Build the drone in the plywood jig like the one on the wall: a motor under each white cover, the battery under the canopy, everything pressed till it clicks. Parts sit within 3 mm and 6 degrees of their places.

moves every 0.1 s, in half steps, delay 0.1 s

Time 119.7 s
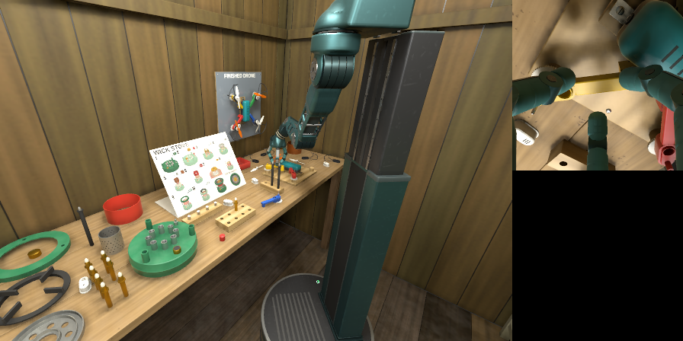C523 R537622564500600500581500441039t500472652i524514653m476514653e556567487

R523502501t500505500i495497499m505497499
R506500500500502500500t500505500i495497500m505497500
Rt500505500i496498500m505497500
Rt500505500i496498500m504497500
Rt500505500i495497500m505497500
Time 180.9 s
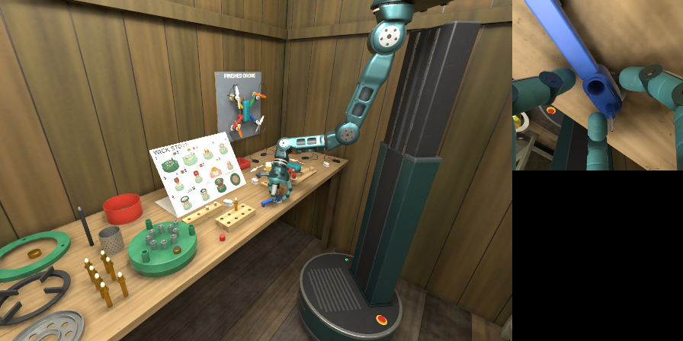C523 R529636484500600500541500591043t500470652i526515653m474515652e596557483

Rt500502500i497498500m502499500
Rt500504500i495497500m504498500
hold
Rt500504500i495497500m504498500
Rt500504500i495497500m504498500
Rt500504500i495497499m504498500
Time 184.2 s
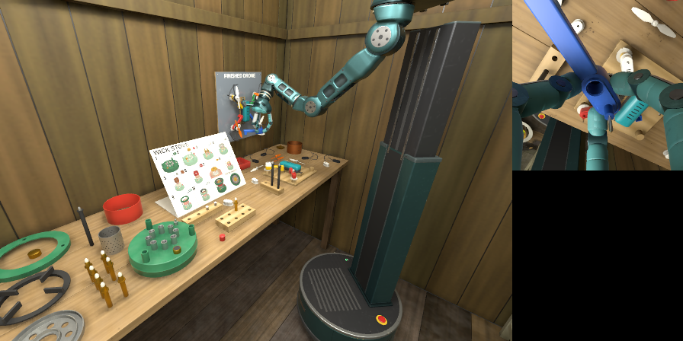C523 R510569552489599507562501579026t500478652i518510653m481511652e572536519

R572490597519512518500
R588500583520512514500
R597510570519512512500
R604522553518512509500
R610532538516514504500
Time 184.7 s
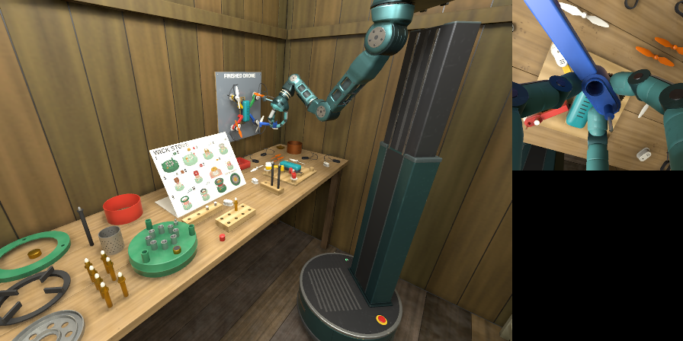C523 R534570574477594526570497571026t500478652i518510653m481511652e590544520

R611542524509512499500
R609552512504512495500
R606562503502512494500
R601568494500510494500
R594576485491510490500i488492493m509496496
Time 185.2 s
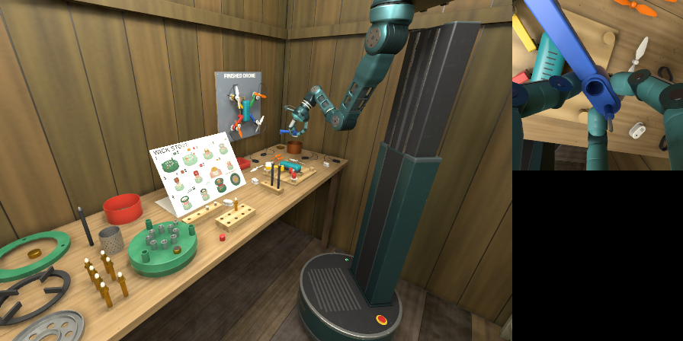C523 R564585577483593532578492563026t500478652i518510653m481511652e605553510

R584584481482510486500m509496496
R572590481473508485500m510496497
R561594481471506487500m510496497
R544590485471504487500i488493494m510496496
R530580490472504489500m510496496
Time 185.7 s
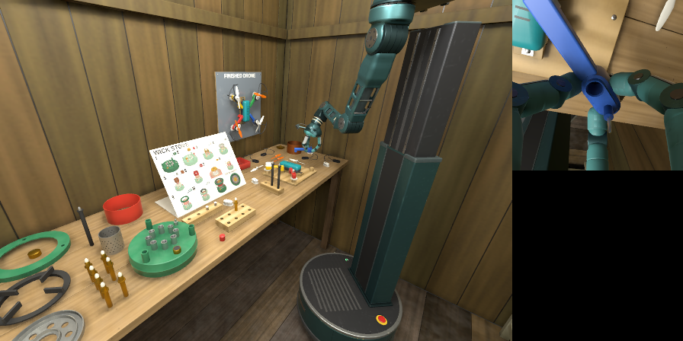C523 R583610572496599510581497559026t500478652i518510652m481511652e609553511

R517566494481502493500m510496496
R508550497489500496500m510496496
R503528497m510496496
Rm510496496
Rm510496496
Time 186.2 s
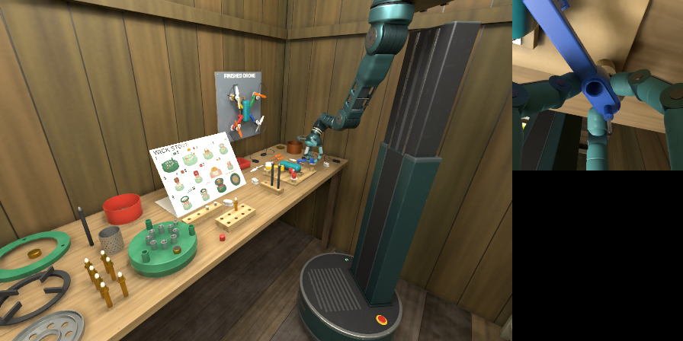C523 R586622570500600500581500558026t500478652i518510652m481511652e609550517

Rm510496495
Rm510496495
R497506501m510496496
R497512501m510496496
R498514499m510496496
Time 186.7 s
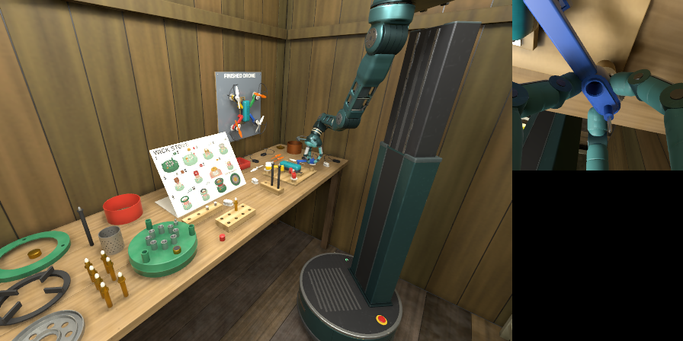C523 R586623571500600500581500558026t500478652i518510652m481511652e609550517

R498514499m510496496
R500516500m510496496
R500518500m510496496
R500512500m510496496
Rm511496496
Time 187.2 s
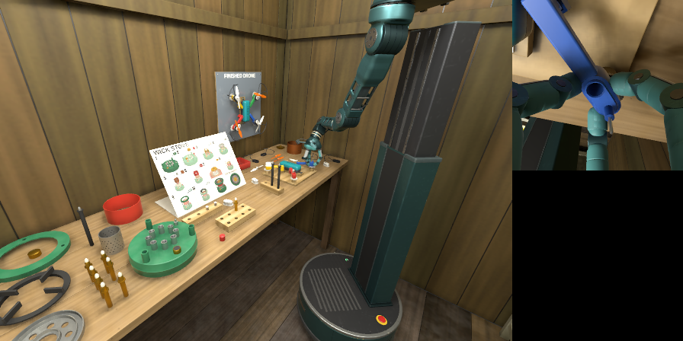C523 R586627570500600500581500558026t500479651i518510652m480511652e608549518

Rm511496496
Rm511496496
Rm511496495
R500504500m511496495
R500508500t500504499i491495496m508497497
R497506501t500501500i497498499m503499499
Rt500499500i501500500m499500500
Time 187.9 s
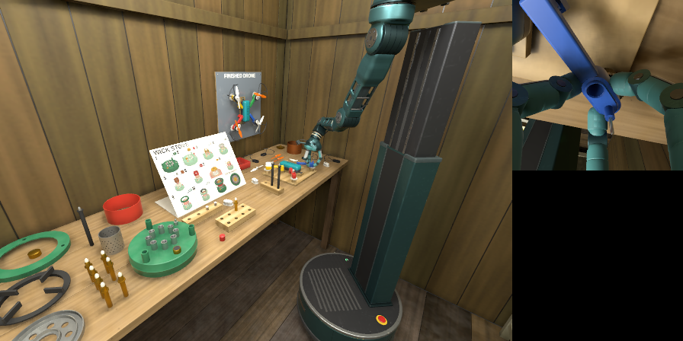C523 R586628570499600500581500558027t500479651i518510652m480511652e608549519

R498502499t500499500m499501500
Rt500498500i501501500m499501500
Rt500497500i502501500m498501500
Rt500493500i506504499m495503499
Rt500493501i506504500m496502500
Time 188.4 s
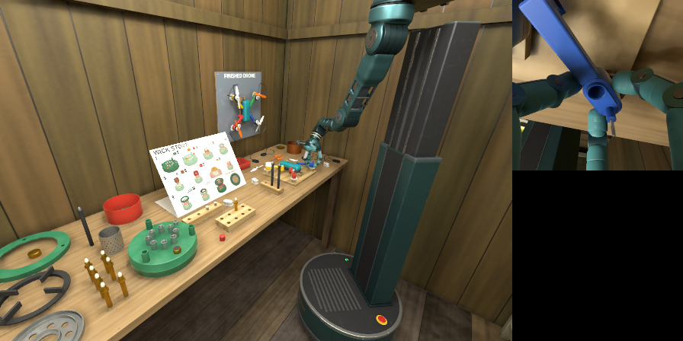C523 R585628570500600500581500558033t500475651i521512653m478513653e608549519

Rt500496501
hold
R500496500
R500476500
R496460500500502500500
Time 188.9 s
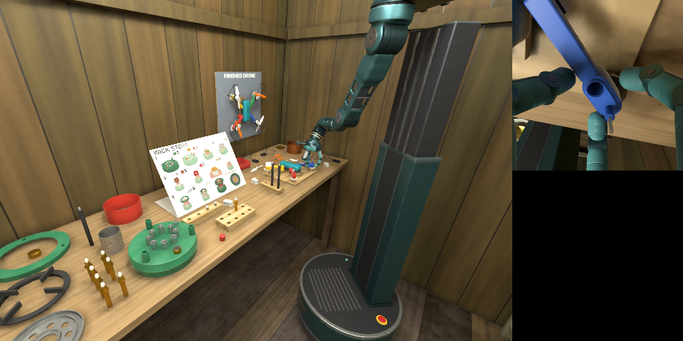C523 R585627570500600500581500558043t500470652i526515653m474515653e608549518

R477472499500510500500
R455492495500518500500
R444500495500522500500
R441502497500524500500t500503500i497498500m503498500
R443502497500524500500t500505500i495497500m505497500
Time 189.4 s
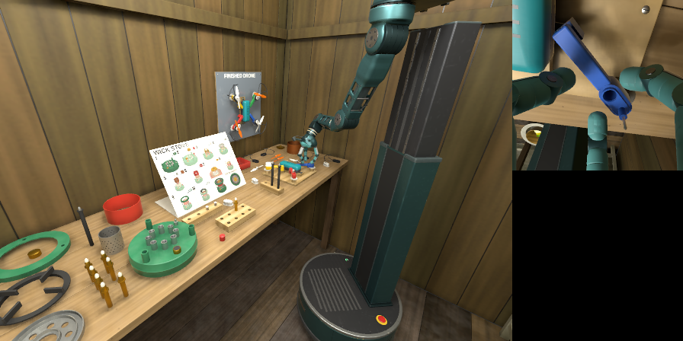C523 R576622570500600500589500546043t500470652i526515653m474515653e605550515

R448502497500520500500t500505500
R468500498499512502500t500505500i495497500m505497500
Rt500503501i495497500m505497500
R498502499t500503501i495497500m505497500
Rt500503501i495497500m505497500
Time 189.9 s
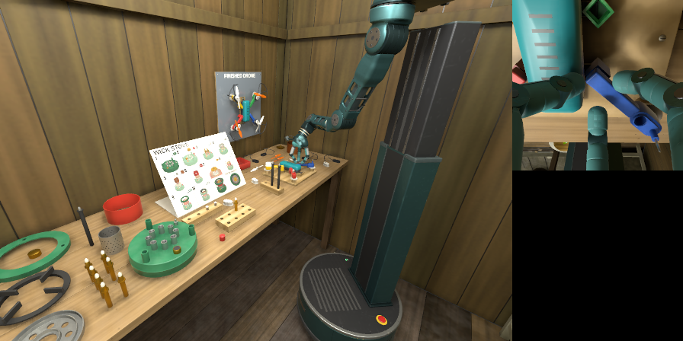C523 R567623569500600499594500535025t500480652i519511653m482511653e603550514

R500502500t500504501i495497500m505497500
Rt500504501i495497500m505497500
Rt500505500i495497500m505497500
Rt500506500i495497500m505497500
Rt500504498i495497497m505497497
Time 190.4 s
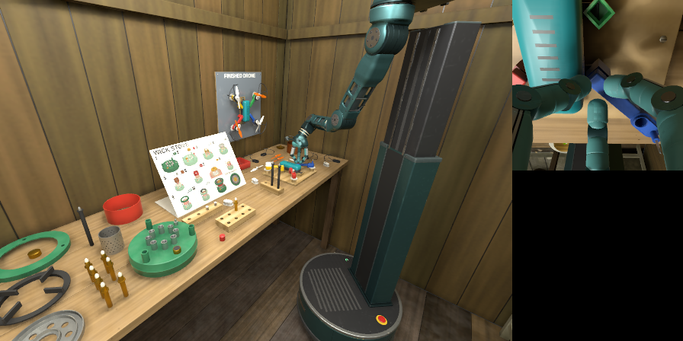C523 R567623569500600499594500535010t500487653i512507653m489507653e603550514

Rt500507497i491495495m509495495
Rt500501500i499499500m501500500
Rt500500501m500500502
Rt500503501i498499501m502499501
Rt500504500i496498500m504498500
Rt500505500
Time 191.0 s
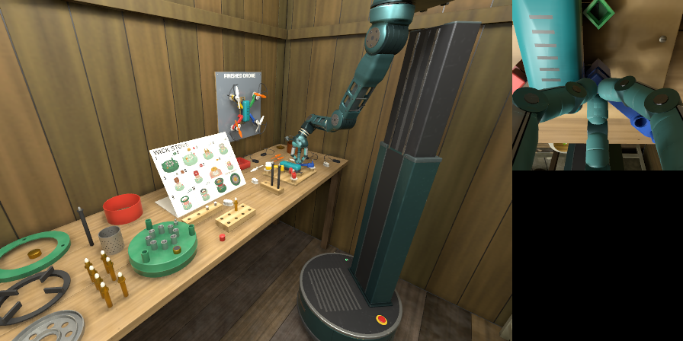C523 R567623569500600500594500535001t500491653i508505653m493504653e603550514

Rt500504498i495497497m506497497
R500506500t500505497i494496496m507496496
R500516500t500505497
R500520500i494497497
R500522500
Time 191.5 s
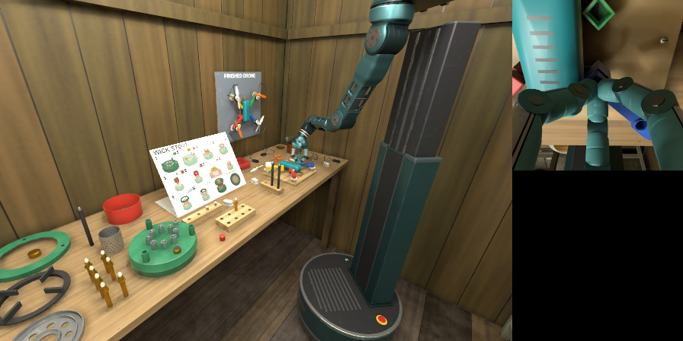C523 R567624569500600499594501535000t500492653i507504653m493504653e602550515

R500530500t500508496i491495495m510494495
R500534500t500511495i487493493m514492493
R500536500
R500536500499500497500t500510495
hold
